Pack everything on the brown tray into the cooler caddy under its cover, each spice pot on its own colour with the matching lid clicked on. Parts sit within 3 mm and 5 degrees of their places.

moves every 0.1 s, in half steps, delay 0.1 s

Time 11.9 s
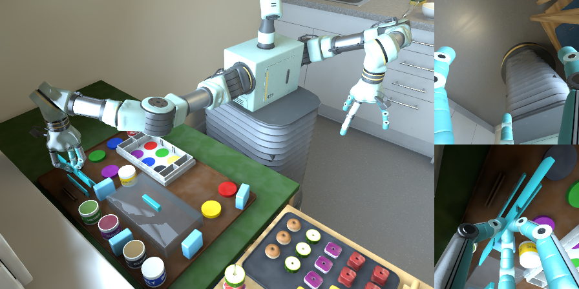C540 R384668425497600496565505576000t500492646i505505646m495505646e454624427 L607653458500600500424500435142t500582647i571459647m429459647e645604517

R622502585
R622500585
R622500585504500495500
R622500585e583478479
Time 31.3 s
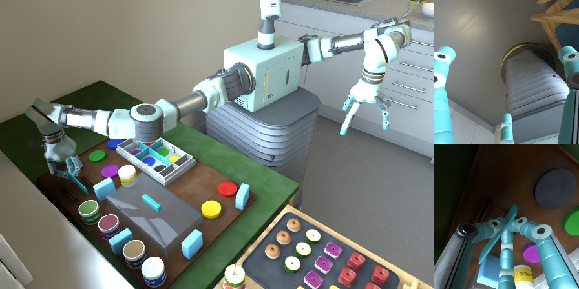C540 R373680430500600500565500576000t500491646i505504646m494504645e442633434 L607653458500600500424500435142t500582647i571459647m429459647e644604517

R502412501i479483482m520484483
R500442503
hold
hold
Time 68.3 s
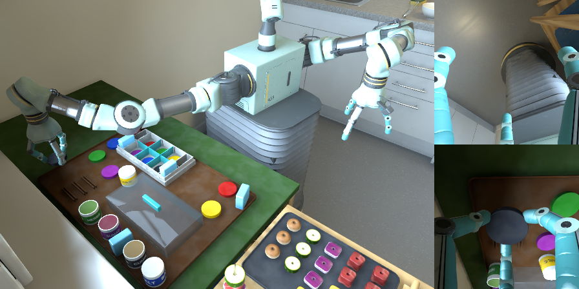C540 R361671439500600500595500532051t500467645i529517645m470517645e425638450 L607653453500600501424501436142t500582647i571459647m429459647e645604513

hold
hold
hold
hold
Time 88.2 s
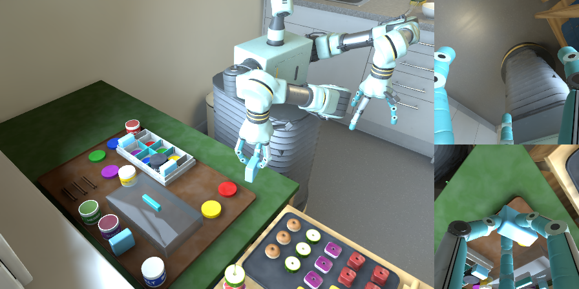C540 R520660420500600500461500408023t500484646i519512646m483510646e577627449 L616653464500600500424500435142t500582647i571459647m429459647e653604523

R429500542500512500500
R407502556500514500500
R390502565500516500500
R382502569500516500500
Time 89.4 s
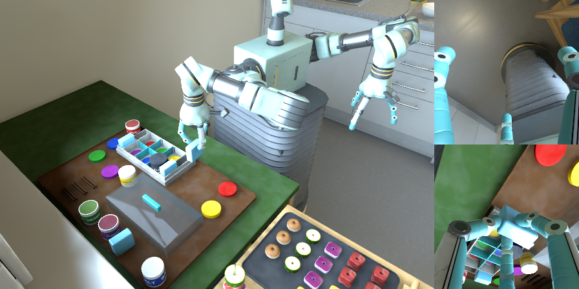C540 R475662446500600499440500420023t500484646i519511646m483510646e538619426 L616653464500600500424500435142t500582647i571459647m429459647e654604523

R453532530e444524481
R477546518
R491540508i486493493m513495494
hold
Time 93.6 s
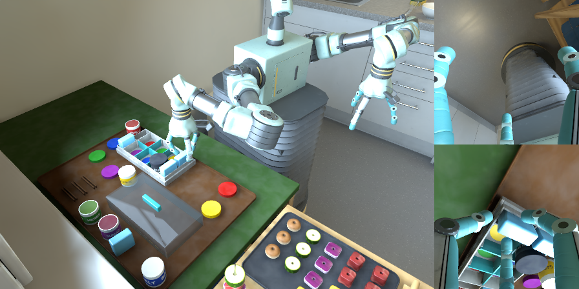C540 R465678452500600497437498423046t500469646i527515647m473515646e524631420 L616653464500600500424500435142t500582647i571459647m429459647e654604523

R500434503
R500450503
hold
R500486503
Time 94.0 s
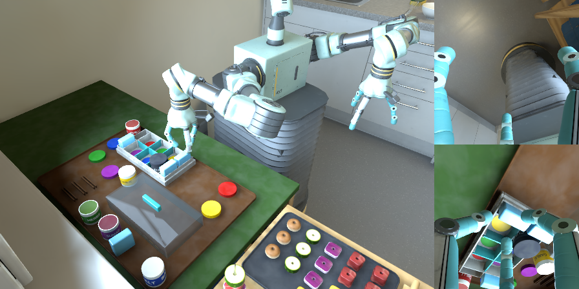C540 R465670452500600497437498423046t500469646i527515647m473515646e525623422 L616653465500600500424500435142t500582647i571459647m429459647e654604523

hold
hold
hold
B500499500
B504494500
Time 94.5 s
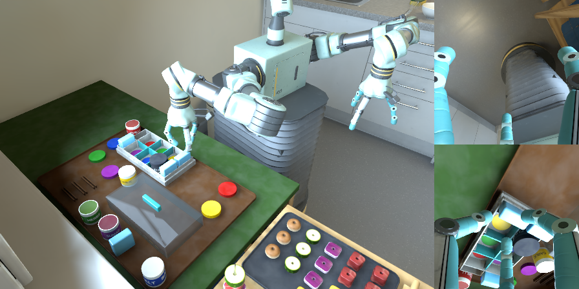C540 R465669452500600497437498423046t500469646i527515647m473515646e525622422 L616653464500600500424500435142t500582647i571459647m429459647e654604523

B509486500
B511482500
B508487500
hold
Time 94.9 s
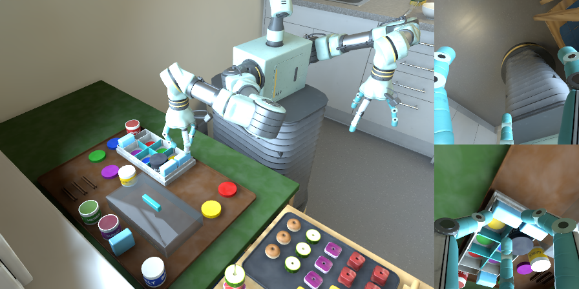C540 R464669447500600497437498423046t500469646i527515647m473515646e524622417 L615653460500600500424500435142t500582647i571459647m429459647e652604518

hold
hold
hold
hold
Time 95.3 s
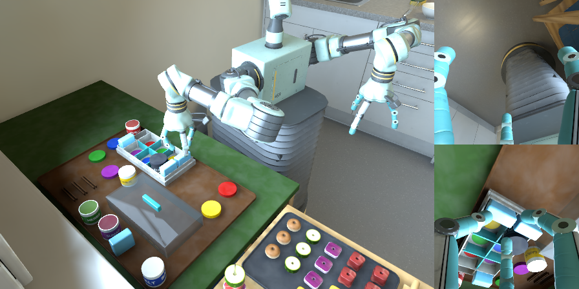C540 R464668446500600497437497423046t500469646i527515647m473515646e523621416 L614652459500600500424500435142t500582647i571459647m429459647e652604517

hold
R499498502
hold
hold
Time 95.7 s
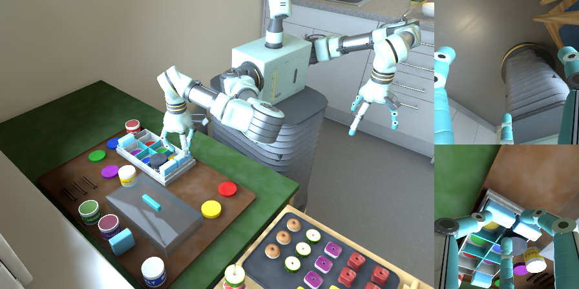C540 R463669445500600497437498423046t500469646i527515647m473515646e523622416 L614653458500600501424500436142t500582647i571459647m429459647e651604516

hold
hold
R490498480500502500500t500502500i498499500m502499500
R479498455i496498499m504498499
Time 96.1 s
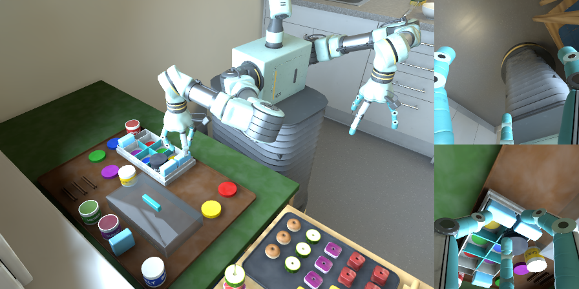C540 R463669446500600497437498423046t500469646i527515647m473515646e523622416 L614653458500600500424500435142t500582647i571459647m429459647e652604516

R465496420500504500500i498499500m502499500
R453496391500506500500t500503499i495498499m504498499
R445498372500506500500t500500501i500500501m499500500
R441498365500508500500m499501501
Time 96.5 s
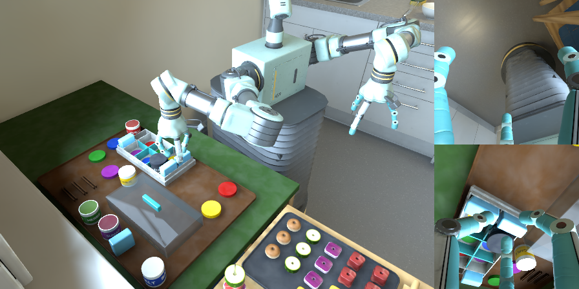C540 R459669436500600498435498424040t500472646i524514646m476514646e522625415 L614653458500600500424500435142t500582647i571459647m429459647e652604516

R442498360500508500500t500499501
R440498359500508500500
R440498359500508500500e438526494
R438498358500508500500e425514497
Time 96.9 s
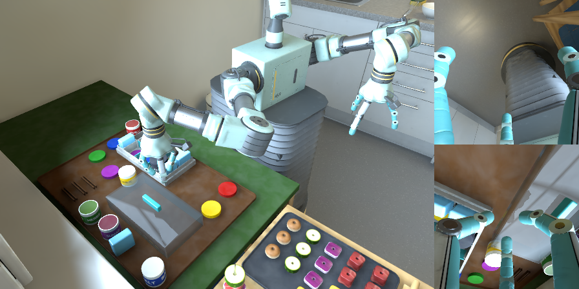C540 R450669414500600499432499426042t500471647i524514647m475515647e516631413 L614653458500600500424500435142t500582647i571459647m429459647e652604516

R438496358500508500500e414500502
R440496359499508502500e402504505
R444498367499506502500e396498510
R449498378499506502500e385500517
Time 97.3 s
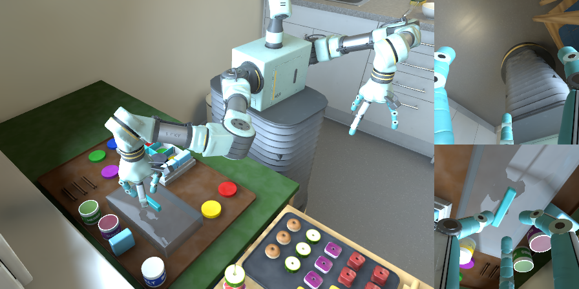C540 R440669392500600500429500429042t500471647i524514647m475515647e503632413 L614653458500600500424500436142t500582647i571459647m429459647e652604517

R456508398
R465520420497506500500
R476526448
R487520473498504499500
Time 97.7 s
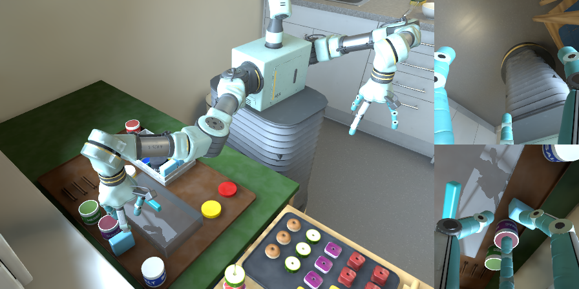C540 R433670374500600501427500431042t500471647i524514647m475515647e486632415 L614653458500600500424500435142t500582647i571459647m429459647e652604517

hold
hold
hold
hold
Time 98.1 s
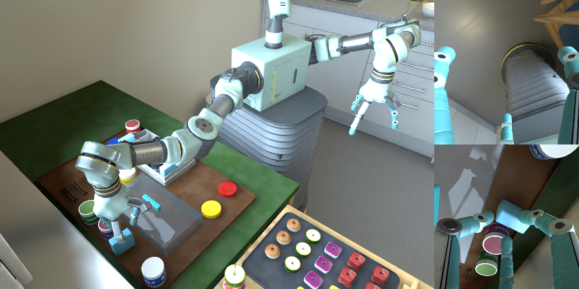C540 R432673370500600500426501433042t500471647i524514647m475515647e480634417 L614653458500600500424500435142t500582647i571459647m429459647e652604517

hold
hold
hold
R501496506
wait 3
R501512506
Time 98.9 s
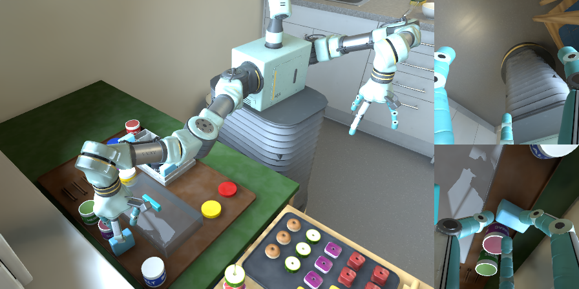C540 R431673370500600500426500433042t500471647i524514647m475515647e480634417 L614653458500600500424500435142t500582647i571459647m429459647e652604517

R501526506
R501534506
R499532504
R499520504
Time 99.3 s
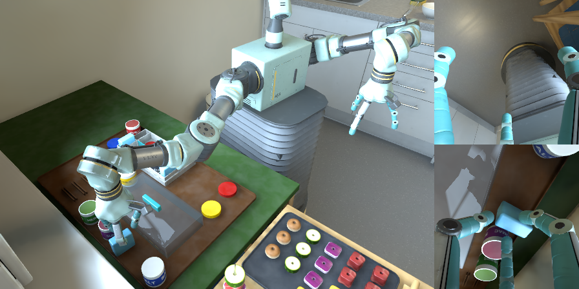C540 R431677371500600500426500432042t500471647i524514647m475515647e481637416 L614653458500600500424500435142t500582647i571459647m429459647e652604517

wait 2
R502498504
hold
Rt500506500i495497500m505497500
hold
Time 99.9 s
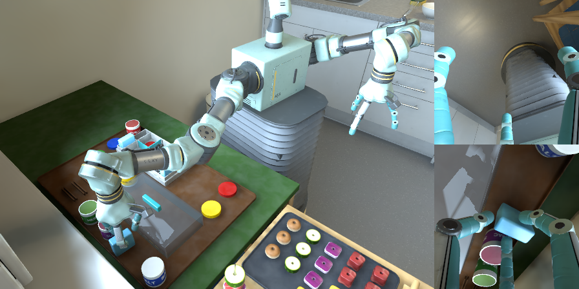C540 R431679371500600500426500433042t500471647i524514647m475515647e481639416 L614653458500600500424500435142t500582647i571459647m429459647e652604517

Rt500506500i495497500m505497500
Rt500506500i494497500m505497500
Rt500506500i494497500m505497500
Rt500501499i498499499m505497499
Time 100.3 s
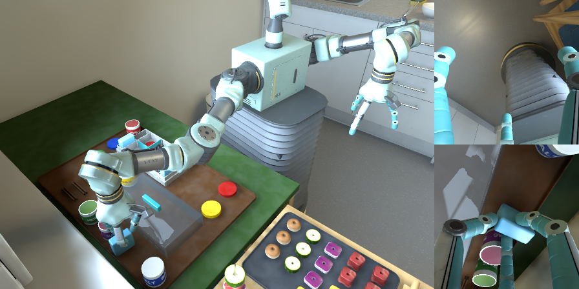C540 R431679371500600500426500433029t500478647i520511647m480512647e481639416 L614653458500600500424500435142t500582647i571459647m429459647e652604517

Rt500504498i494497497m505497497
Rt500507496i490494494m510494494
Rt500510496i487493494m511494494
Rt500507497i490495495m509495496
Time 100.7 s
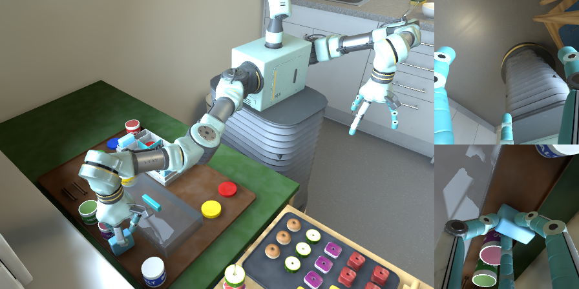C540 R431679371500600500426500433026t500480647i518510647m481511647e481639416 L614653458500600500424500435142t500582647i571459647m429459647e652604517

hold
hold
R500474503m509496496
R500452503
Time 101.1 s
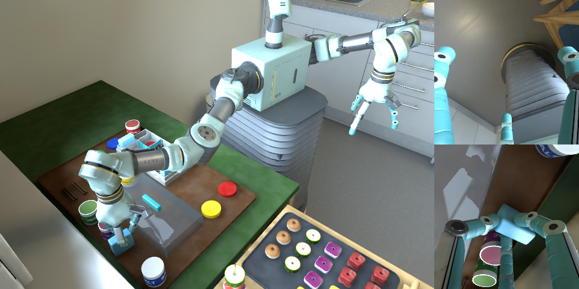C540 R431679371500600500426500433025t500480646i518510647m481510646e481639416 L614653458500600500424500435142t500582647i571459647m429459647e652604517

R500418503
R500394510
R498392540499498502500t500507497i489494495m511495495e512420507
R495408578t500508497i488493495m512494495e551428498
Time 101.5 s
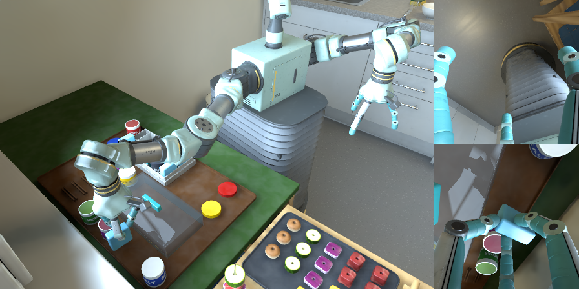C540 R431670370500600500426500433025t500480646i518510647m481511646e479632417 L614653458500600500424500435142t500582647i571459647m429459647e652604517

R493438614t500509496i486493493m513493494
R492466638500498500500
R492488653501496498500m513494494
R493498658
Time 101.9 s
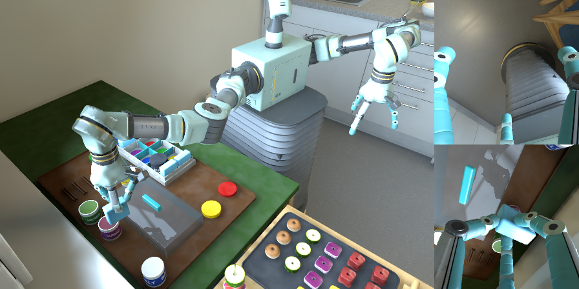C540 R430658384499600499427499432025t500481646i518510647m482510646e488622417 L614653458500600500424500435142t500582647i571459647m429459647e652604517

R491500660503494500500
R493500658
R493498658503494500500
R493498658
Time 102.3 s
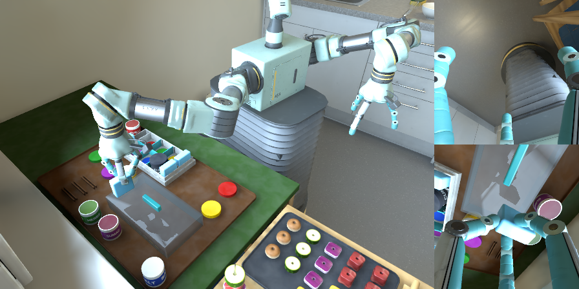C540 R428658407500600499429499430024t500481646i518510647m482511646e495617417 L614653458500600500424500435142t500582647i571459647m429459647e652604517

R490498659503496500500
R489498656503496500500
R489498656503494500500e467462521
R489498656e459460525
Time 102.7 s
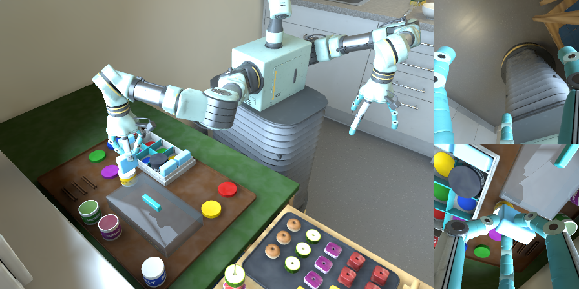C540 R426658431500600499430500428024t500481646i518510647m482511646e493612419 L614653458500600500424500435142t500582647i571459647m429459647e652604517

R489498656500494500500
R489498656
R489498656502496501500
R491498654502496501500
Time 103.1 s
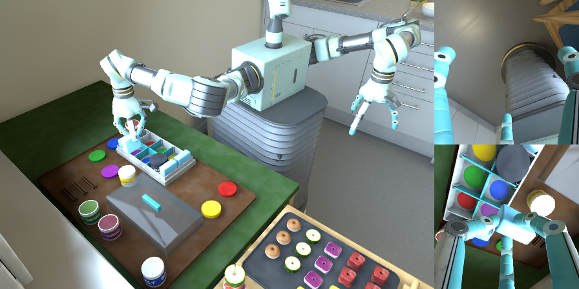C540 R424658454500600499432500426024t500481646i518510647m482511646e485605423 L614653458500600500424500435142t500582647i571459647m429459647e652604517

R490500652
R492504646501496498500
R494516620
R495530588503496500500
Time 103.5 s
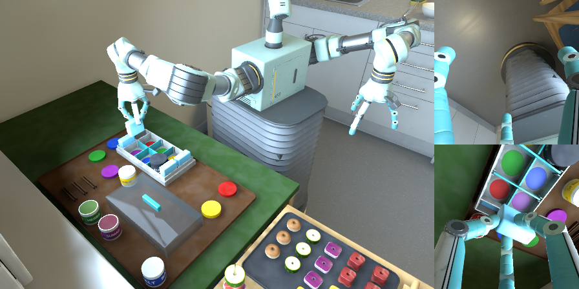C540 R422659477500600499434499425024t500481646i518510647m482511646e473600430 L614653458500600500424500435142t500582647i571459647m429459647e652604516

R498546553502498501500
R500554527
R501544513
hold
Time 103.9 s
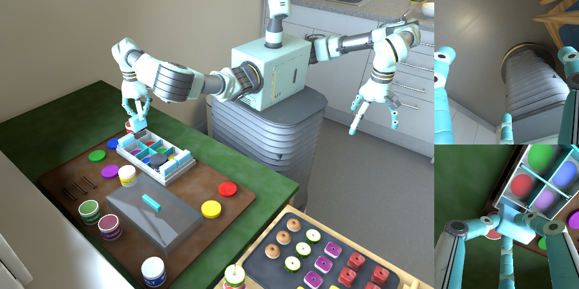C540 R422665488500600500435500424024t500481646i518510647m482511646e464602434 L614653458500600500424500435142t500582647i571459647m429459647e652604516

hold
hold
hold
hold
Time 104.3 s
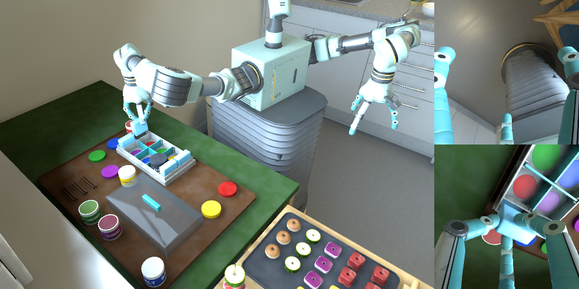C540 R422668488500600500435500424024t500481646i518510647m482511646e463604433 L614653458500600500424500435142t500582647i571459647m429459647e652604516

hold
hold
R500498500
hold
Rt500508497i486494494m514495494
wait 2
R500506503
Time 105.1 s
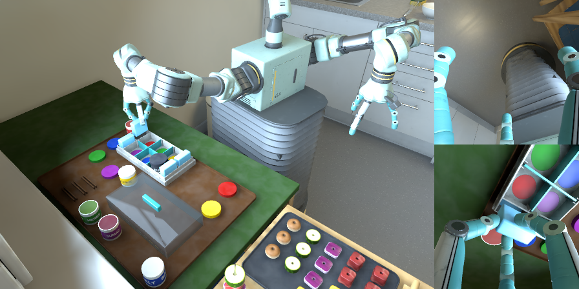C540 R422669488500600500435500424025t500481646i518510647m482511646e463605433 L614653458500600500424500435142t500582647i571459647m429459647e652604516

R502516504497498500500
R504532505
R502546504
R502548504499500502500i485494493
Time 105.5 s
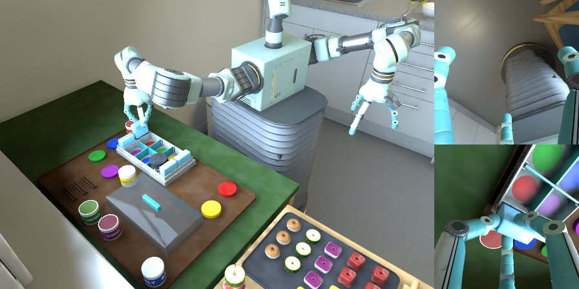C540 R422672488500600499435499424025t500481646i518510647m482511646e463605433 L614653458500600500424500435142t500582647i571459647m429459647e652604516

R500544503
R500528503e498510496
hold
hold
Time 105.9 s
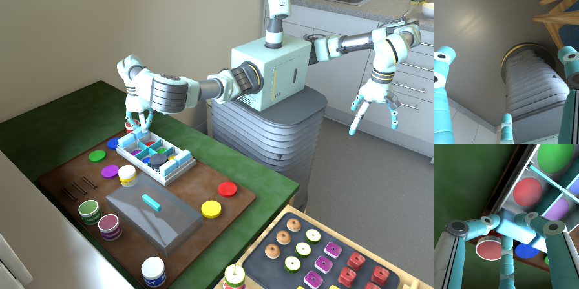C540 R422678488499600499435499424025t500481646i518511647m482511646e461609432 L614653458500600500424500435142t500582647i571459647m429459647e652604516

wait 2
Rt500506498i489495495m511495495
Rt500502500i496498499m504498499
Rt500499500i501500500m499500500
Rt500498500i502501500m498501500
Rt500497500i503502500m497502500
Rt500496500i503502500m497502500
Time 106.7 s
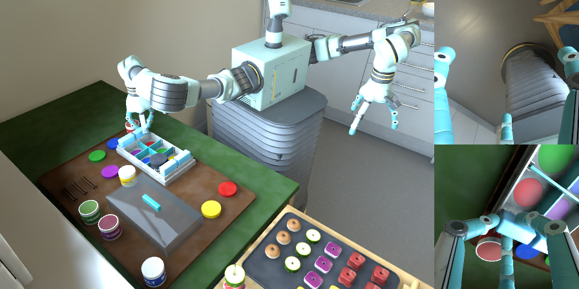C540 R422679488499600499435499424029t500479646i520511647m480512647e461609432 L614653458500600500424500435142t500582647i571459647m429459647e652604516

Rt500491500i507504500m492505500
Rt500492500m495503500
Rt500494500m496502500
hold
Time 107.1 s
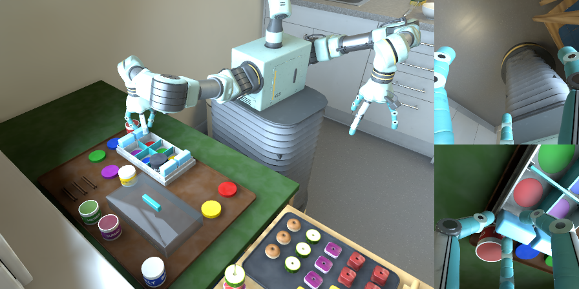C540 R422679488499600499435499424044t500471647i526515647m474516647e461609432 L614653458500600500424500435142t500582647i571459647m429459647e652604516

Rt500499500
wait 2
R500476503
R498458496
R482450464500496500500
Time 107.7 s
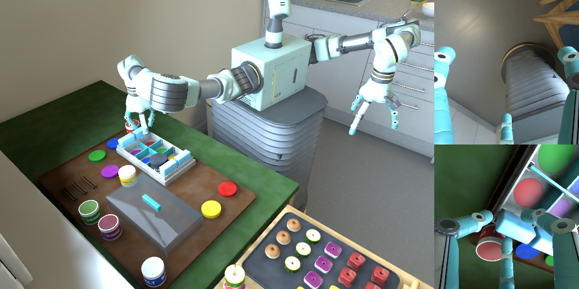C540 R422678488499600499435499424046t500469647i527515647m473516647e461609432 L614653458500600500424500435142t500582647i571459647m429459647e652604516

R463456428500490500500
R447470394500486500500
R438484372501482498500t500497500i503502500m497501500
R434492364501482498500
